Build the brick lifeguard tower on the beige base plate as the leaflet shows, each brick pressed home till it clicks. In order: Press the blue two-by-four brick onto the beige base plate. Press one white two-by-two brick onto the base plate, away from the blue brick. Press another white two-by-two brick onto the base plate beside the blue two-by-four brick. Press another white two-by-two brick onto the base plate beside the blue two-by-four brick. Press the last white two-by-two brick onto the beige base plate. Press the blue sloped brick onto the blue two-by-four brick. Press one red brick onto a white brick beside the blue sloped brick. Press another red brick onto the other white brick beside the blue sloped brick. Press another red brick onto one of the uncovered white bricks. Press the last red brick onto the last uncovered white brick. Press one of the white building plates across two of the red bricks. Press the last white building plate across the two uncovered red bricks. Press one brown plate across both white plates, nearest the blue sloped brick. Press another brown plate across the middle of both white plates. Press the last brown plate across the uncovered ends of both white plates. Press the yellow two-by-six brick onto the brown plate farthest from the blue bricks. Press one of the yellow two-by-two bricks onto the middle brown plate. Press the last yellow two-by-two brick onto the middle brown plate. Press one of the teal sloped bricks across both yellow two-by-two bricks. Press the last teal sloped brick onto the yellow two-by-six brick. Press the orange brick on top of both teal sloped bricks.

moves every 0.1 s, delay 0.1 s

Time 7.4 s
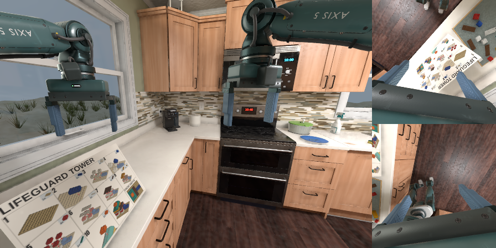C516 R545518326501600500597499523110e591489274 L444526337500600501403500477110e426493267 E486515

E630540
E648546
E656549
E653548
E640543
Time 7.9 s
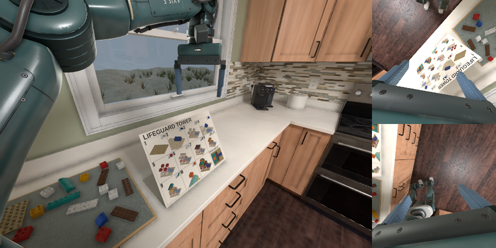C528 R600513273500600499589499455110e601483203 L530520347500600501411500546110e471488306 E527528

E616536
E584526
E549515
hold
hold
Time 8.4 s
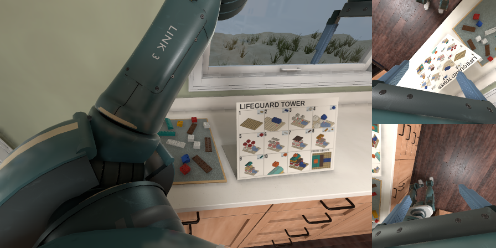C537 R610509219500600499555499417110e577480157 L586516318501600501445500583110e514484311 E556537

hold
hold
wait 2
L496500501500498500500
L489500504500495500460e488497510
L475500510500489500460e473496522
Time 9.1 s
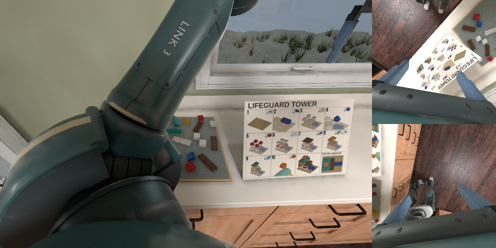C538 R610509217500600499554499416110e576479156 L587516316501600501446500584110e515484311 E557537

L461500516500483500460
L449499520500477500460
L443499521500474500460e444496527
L441500522500474501466e444506531
L441500523499474501500e446512529
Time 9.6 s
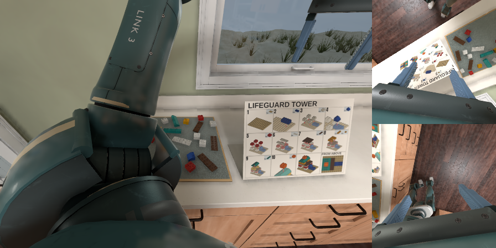C538 R610509217500600499554500416110e576479156 L563516326501600501418500558070e487481327 E557537

L441500523499473501500e448517526
L441502523500473501500e450523524
L441512522500474501500e450532526
L441524523500473501500e450542526
L441539524500473501500e450556526
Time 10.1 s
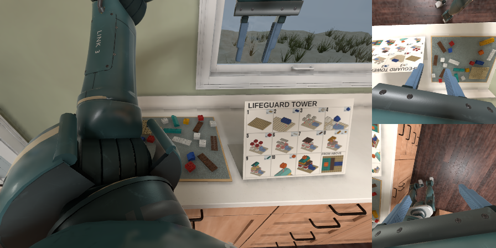C538 R610509217500600499554500416110e576480156 L532520338501600501401501513048e459496341 E557537

L442548523500474501500e452565521
L449546519500477501500e456557510
L459537515500482501500e465541500
L475526509499488501500e477525497
L490513504
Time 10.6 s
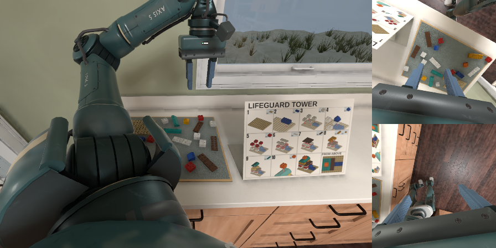C538 R610509217500600499554500416110e576480156 L507541348501600501404501473048e439522345 E557537

L498503502
L500500500500500501500
hold
hold
L499501501
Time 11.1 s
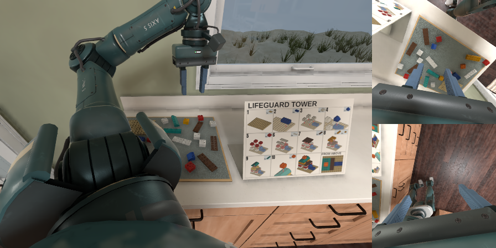C538 R610509217500600499554499416110e576479156 L505543348500600500404500470048e438522345 E557537

L499502501500499500500
hold
hold
hold
L500502501
hold
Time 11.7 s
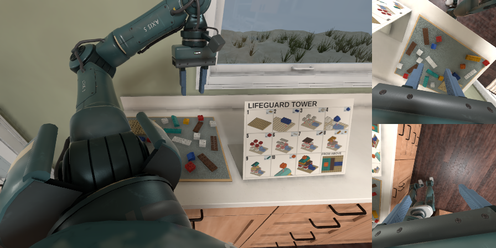C538 R610509217500600499554499416110e576479156 L505543349500600500405500470048e438523345 E557537

hold
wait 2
L500501500
L501504501499499500500
L502508503498498499500
L504512504497498498500
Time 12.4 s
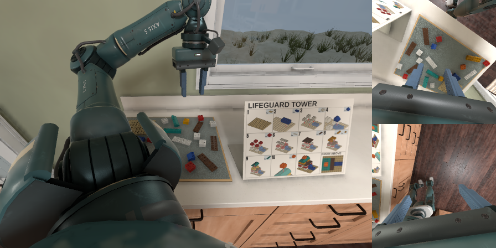C538 R610509217500600499554499416110e576479156 L505545349500600499405500469048e438524346 E557537

L505517505495497497500
L504522507494496496500
L503525508494495496500
L502529509493494496500
L499532510493492496500
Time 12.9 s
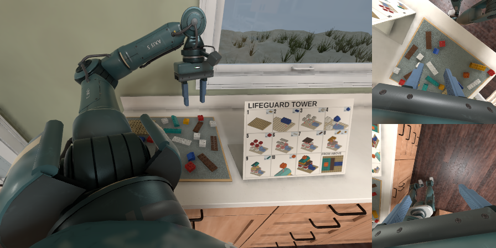C538 R610509217500600499554500416110e576479156 L508557353508599489408503461048e436534346 E557537

Re500500500 L496535512493490496500e489529495
L491536513493488496500e484527491
L485541515493485497500e479525486
L478542516495483498500e478522483
L473539515496483500500e476518480
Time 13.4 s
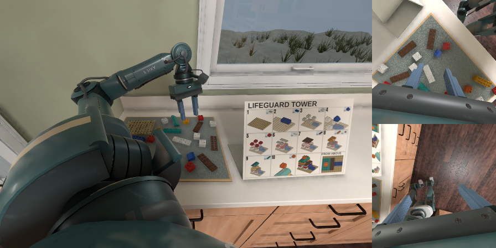C538 R610509217500600499554500416110e576480156 L503575359517596480418502443048e430545343 E557537

L467538515497483501500e474513477
L461535515499482502500e474509475
L454532514500482504500e474505473
L450528513501482506500e475498473
L447523512503483507500e476494472
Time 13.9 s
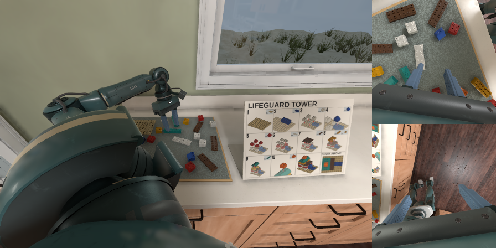C538 R610509217500600499554500416110e576480156 L483593367520596482440497420048e417552330 E557537

L446517511504484508500e478490473
L447511509505486508500e481485475
L449507507505488508500e484484477
L453503506505489508500e488485481
L458500505504491508500e490485483
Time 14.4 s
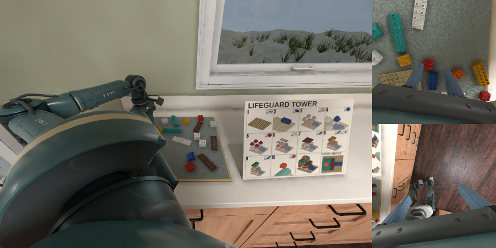C538 R610509217500600499554499416110e576479156 L453600373509599495465498406048e404544315 E557537

L465498504504493507500e493487487
L472497502503495505500e494489489
L480497502502496504500e496491491
L489498501
L496499500501499501500
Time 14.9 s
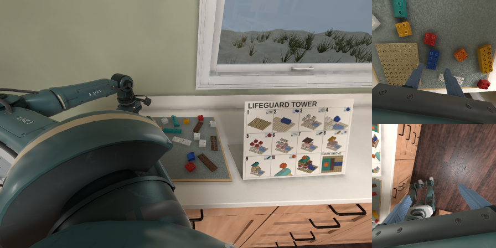C538 R610509217500600499554499416110e576480156 L441600374501600500474500403048e402540310 E557537

L499500500
hold
hold
L501505500
L501510500
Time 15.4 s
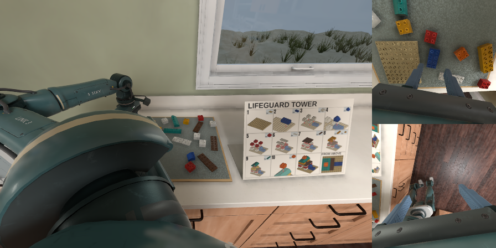C538 R610509217500600499554499416110e576480156 L440600374500600500474500403048e402539309 E557537

L500520501500499500500
L500527502
L500524501
L500515501
L500507500
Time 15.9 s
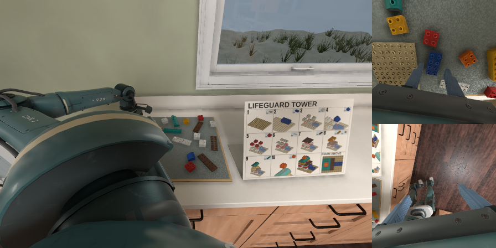C538 R610509217500600499554499416110e576480156 L440611375500600500475500403048e403540311 E557537

L500502500
L500500500501499500500
hold
hold
L500505500e501505500
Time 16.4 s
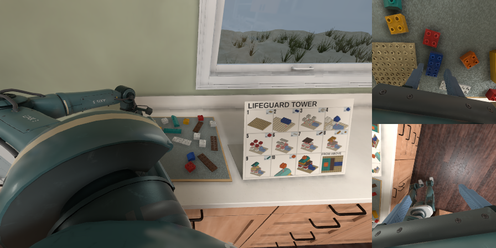C538 R610509217500600499554499416110e576480156 L440611375500600501476501403048e402540311 E557537

L500511500500501499500
L500513500
L500512500500500500500
L500511500
L500510500
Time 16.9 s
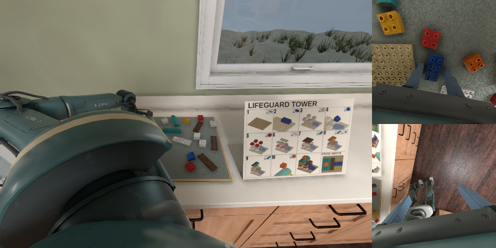C538 R610509217500600499554499416110e576479156 L440617375501600501476501403048e403541312 E557537

L500506500
hold
hold
L500500500500500500460
L500500500500500500460
L500500500500500500460
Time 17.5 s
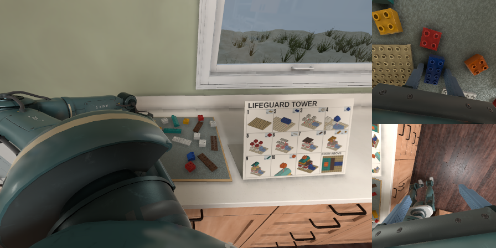C538 R610509217500600499554499416110e576479156 L440618375501600501476501403043e403541312 E557537

L500500500500500500466
hold
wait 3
L501495501
L501490503
L503489512500497500500
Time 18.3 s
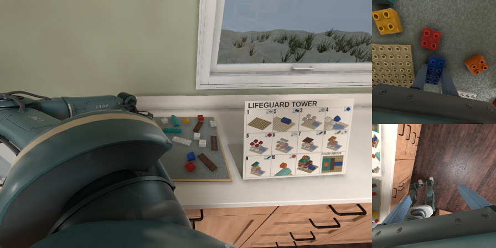C538 R610509217500600499554499416110e576479156 L440617375501600501476501403031e403541312 E557537

L505491523500495500500
L508495538500492500500e517504529
L511498548500489500500e524507536
L511500548500489500500e528504538
L509500541501491500500
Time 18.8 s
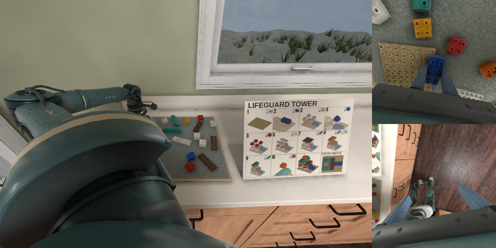C538 R610509217500600499554499416110e576479156 L444614392501600500489501401031e413543328 E557537

L506500528501494500500
L503500515501497501500
L501500506
hold
hold
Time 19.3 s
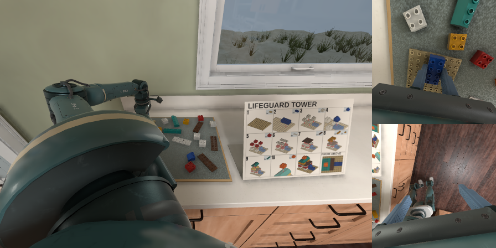C538 R610509217500600499554499416110e576480156 L447614403500600501496501400031e419542334 E557537

hold
L500503500500499499500
L500505500
L500506500499499500500
L500505500
L499502500
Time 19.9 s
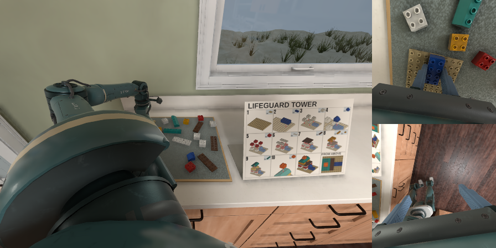C538 R610509217500600499554499416110e576480156 L447616403501600501498501400031e419542334 E557537

L498501500
L499501499
L501501498
L502501500
L501501502
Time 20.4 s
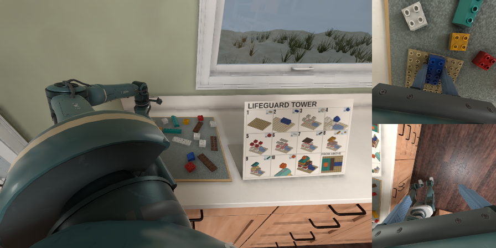C538 R610509217500600499554499416110e576480156 L446616402501600501498501400031e419542334 E557537

L500504502
L499508499
L498512498
L498515498
L498514498498500501500
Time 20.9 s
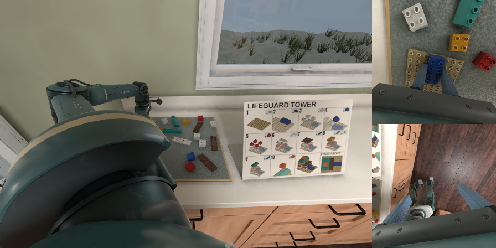C537 R610509217500600500554500416110e576480156 L447617403501600502498502400031e419542335 E557537

hold
hold
L499506499499500500500
L500501500
L500499500
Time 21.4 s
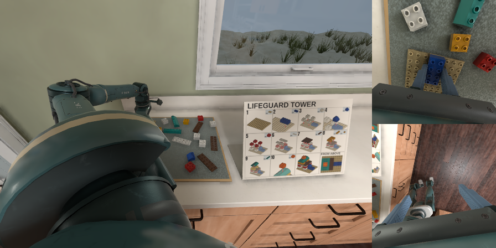C538 R610509217500600500554500416110e576480156 L447617403501600501498501400031e419542335 E557537

L500499500500500500510
hold
hold
hold
hold
hold
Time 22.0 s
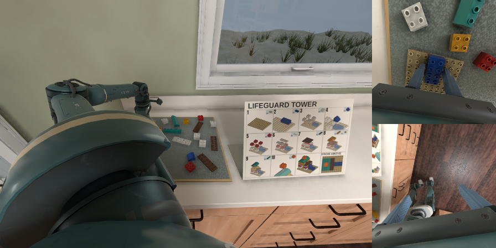C538 R610509217500600499554499416110e576480156 L447617403501600501498501400041e419542334 E557537

L500495499
L500490500
L500485500
L502484501500499500507
L509489505500494500500
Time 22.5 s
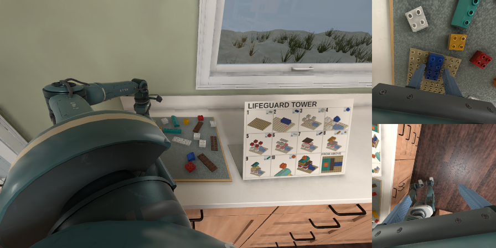C538 R610509217500600499554499416110e576480156 L447612403501600501498501400041e419542334 E557537

L518496510499488500500
L530500517500481500500
L538502522500475500500
L540502523500474500500
L535502520500477500500
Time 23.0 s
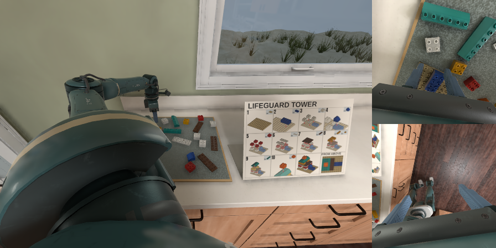C538 R610509217500600499554499416110e576480156 L462611411501600500533500406048e431541344 E557537

L524501514501485500500
L512500507501492500500
L504500503
hold
hold
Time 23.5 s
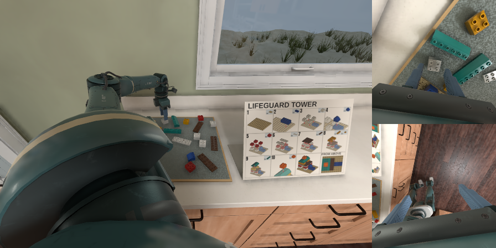C538 R610509217500600499554499416110e576480156 L469611415501600501547501412048e438541348 E557537

hold
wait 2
L499500499
hold
L499500500
hold
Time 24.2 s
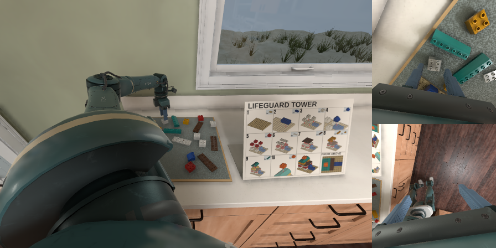C538 R610509217500600499554499416110e576480156 L469611415501600501547501412048e437541347 E557537

hold
L501506500500496500500
L501512500500494500500
L501514500500495500500
L500512500
L500510500500499500500
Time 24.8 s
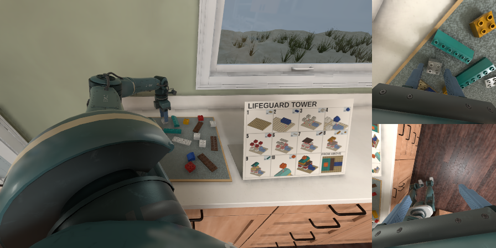C538 R610509217500600499554499416110e576480156 L469616415501600501552500415048e439542348 E557537

L500509500
L501506500
hold
L500500500
L499500500500500500460
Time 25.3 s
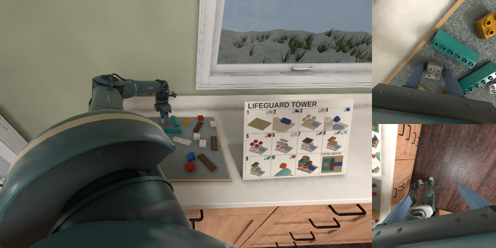C538 R610509217500600499554499416110e576480156 L469619415501600501552500415048e440542348 E557537

L500500500500500500460
L500500500500500500460
L500500500500500500464
hold
hold
